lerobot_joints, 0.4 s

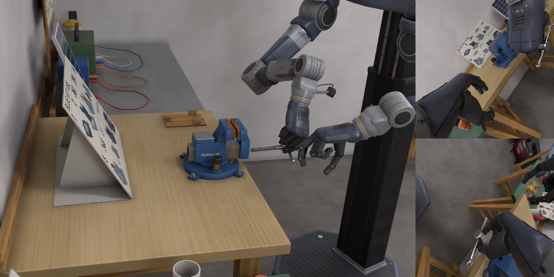R joints -2 49 -67 94 29 -97 -8, 405 60 55, 22 -47 -85, 28 87 -41, 9, tips 16 30 124, 16 64 125, 7 45 62, -10 42 56, -22 42 51. L joints 91 64 -97 111 78 -39 -29, 471 261 101, 33 -7 -94, -71 63 -30, 48, tips 15 -16 124, 23 -79 125, 6 -78 125, -10 -41 66, -22 -39 59. Torso joints 589. Base. Camera 1317 1082 692, -48 -77 -42, -85 52 4
{"right_j1.pos": -2.2, "right_j2.pos": 49.4, "right_j3.pos": -66.8, "right_j4.pos": 94.0, "right_j5.pos": 29.4, "right_j6.pos": -97.1, "right_j7.pos": -7.7, "right_grip.pos": 9, "right_thumb_x.pos": 15.6, "right_thumb_y.pos": 30.5, "right_thumb_z.pos": 123.9, "right_index_x.pos": 15.8, "right_index_y.pos": 63.7, "right_index_z.pos": 124.8, "right_middle_x.pos": 6.6, "right_middle_y.pos": 45.3, "right_middle_z.pos": 62.5, "right_ring_x.pos": -10.0, "right_ring_y.pos": 42.2, "right_ring_z.pos": 56.2, "right_little_x.pos": -21.7, "right_little_y.pos": 41.6, "right_little_z.pos": 51.3, "left_j1.pos": 91.0, "left_j2.pos": 64.1, "left_j3.pos": -97.1, "left_j4.pos": 110.9, "left_j5.pos": 78.0, "left_j6.pos": -39.3, "left_j7.pos": -29.4, "left_grip.pos": 50, "left_thumb_x.pos": 15.2, "left_thumb_y.pos": -15.6, "left_thumb_z.pos": 124.4, "left_index_x.pos": 23.5, "left_index_y.pos": -78.6, "left_index_z.pos": 125.3, "left_middle_x.pos": 6.1, "left_middle_y.pos": -78.5, "left_middle_z.pos": 125.4, "left_ring_x.pos": -10.1, "left_ring_y.pos": -40.6, "left_ring_z.pos": 66.0, "left_little_x.pos": -21.8, "left_little_y.pos": -39.0, "left_little_z.pos": 59.2, "t1.pos": 589.5, "forward.pos": 0.0, "left.pos": 0.0, "turn_left.pos": 0.0}

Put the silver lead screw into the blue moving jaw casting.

{"right_j1.pos": -1.5, "right_j2.pos": 48.8, "right_j3.pos": -69.4, "right_j4.pos": 95.9, "right_j5.pos": 25.3, "right_j6.pos": -96.3, "right_j7.pos": -6.8, "right_grip.pos": 0, "right_thumb_x.pos": 16.5, "right_thumb_y.pos": 46.1, "right_thumb_z.pos": 118.9, "right_index_x.pos": 17.8, "right_index_y.pos": 49.0, "right_index_z.pos": 120.3, "right_middle_x.pos": 6.6, "right_middle_y.pos": 44.5, "right_middle_z.pos": 63.0, "right_ring_x.pos": -10.5, "right_ring_y.pos": 41.7, "right_ring_z.pos": 56.7, "right_little_x.pos": -21.1, "right_little_y.pos": 40.9, "right_little_z.pos": 52.0, "left_j1.pos": 91.1, "left_j2.pos": 64.1, "left_j3.pos": -97.1, "left_j4.pos": 110.9, "left_j5.pos": 78.0, "left_j6.pos": -39.2, "left_j7.pos": -29.4, "left_grip.pos": 50, "left_thumb_x.pos": 15.3, "left_thumb_y.pos": -15.3, "left_thumb_z.pos": 124.4, "left_index_x.pos": 23.6, "left_index_y.pos": -78.9, "left_index_z.pos": 125.4, "left_middle_x.pos": 5.9, "left_middle_y.pos": -79.0, "left_middle_z.pos": 125.5, "left_ring_x.pos": -10.1, "left_ring_y.pos": -40.6, "left_ring_z.pos": 66.0, "left_little_x.pos": -21.5, "left_little_y.pos": -39.0, "left_little_z.pos": 59.3, "t1.pos": 589.5, "forward.pos": 0.0, "left.pos": 0.1, "turn_left.pos": 0.0}
